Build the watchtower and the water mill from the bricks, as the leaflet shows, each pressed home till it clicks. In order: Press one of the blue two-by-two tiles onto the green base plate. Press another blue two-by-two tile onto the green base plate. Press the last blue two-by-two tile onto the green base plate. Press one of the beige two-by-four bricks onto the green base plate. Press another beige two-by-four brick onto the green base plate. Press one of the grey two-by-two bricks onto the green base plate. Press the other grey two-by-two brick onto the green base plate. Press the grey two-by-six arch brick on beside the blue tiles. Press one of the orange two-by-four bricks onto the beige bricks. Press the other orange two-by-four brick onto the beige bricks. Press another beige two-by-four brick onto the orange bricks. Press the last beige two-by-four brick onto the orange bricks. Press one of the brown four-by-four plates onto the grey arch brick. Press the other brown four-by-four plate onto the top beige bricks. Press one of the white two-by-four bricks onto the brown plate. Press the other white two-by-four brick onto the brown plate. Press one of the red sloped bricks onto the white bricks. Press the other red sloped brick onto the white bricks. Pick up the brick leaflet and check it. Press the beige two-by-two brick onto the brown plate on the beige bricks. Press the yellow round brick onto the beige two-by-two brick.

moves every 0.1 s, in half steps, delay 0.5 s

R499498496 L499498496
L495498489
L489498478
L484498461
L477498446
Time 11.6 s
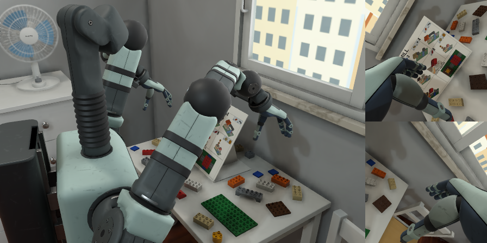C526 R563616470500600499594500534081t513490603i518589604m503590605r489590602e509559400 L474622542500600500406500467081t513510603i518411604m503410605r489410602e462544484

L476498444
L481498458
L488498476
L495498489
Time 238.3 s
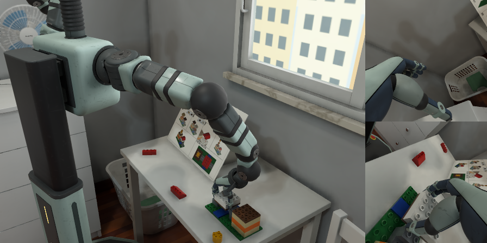C526 R531682476501600500447501585059t513503604i520574605m505574604r491536547e513576438 L380581625500600499433499426081t513510603i518411604m503410605r489410602e401501574

R498480501t500492500i500508500m501509501r500499504
R498472501t500494500i500507500m501508501r500499504
R492466502t500498500m500504500r500499505
R472464517m500501500r500499504
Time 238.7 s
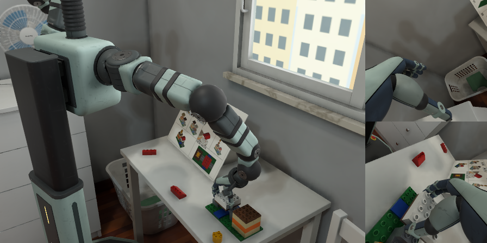C526 R531681475501600499447501585063t513500604i520576605m504575604r491536547e512576437 L380581624500600499433499426081t513510603i518411604m503410605r489410602e401501574

R449468533500498500500t500502500r500499504
R433486546
R422506553500498500500
R419518557
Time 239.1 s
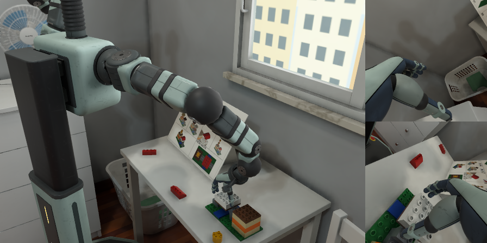C526 R531677476501600499447501585079t513492604i520584605m505584605r491535551e508577433 L380581625500600499433499426081t513510603i518411604m503410605r489410602e401501574

R421520556501498502500
R420520554501496502500e524502522
R421522556e545490543
R428526550502498499500e580462588
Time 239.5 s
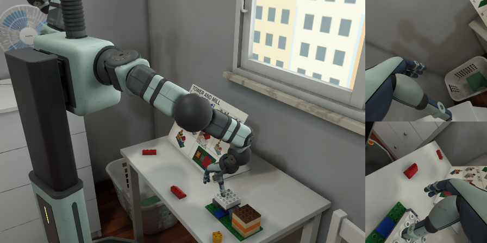C526 R520672484501600499446501584078t513494604i520585605m505585605r491534555e503579428 L380581624500600499433499426081t513510603i518411604m503410605r489410602e401501575

R437528540
R454530527
R474530517
R489518505
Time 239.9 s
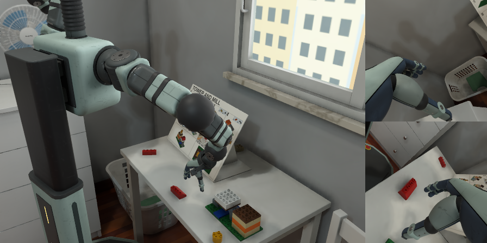C526 R503677496500600499444501583078t513494604i520585605m505585605r491534556e509578434 L380581625500600499433499426081t513510603i518411604m503410605r489410602e401501575

hold
hold
hold
R503520501500498500500t500503500i500498500m500498500
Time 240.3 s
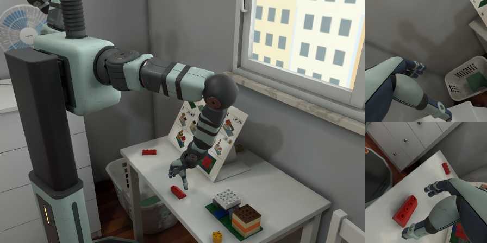C526 R492684504500600499444501583078t513494604i520585605m505585605r491534556e524575455 L380581625500600499433499426081t513510603i518411604m503410605r489410602e401501574

R504538501t500507500i500495500m500495500
R504540499
R500530500t500506500i500495500m500495500
R497516499t500507500i500495500m500495500
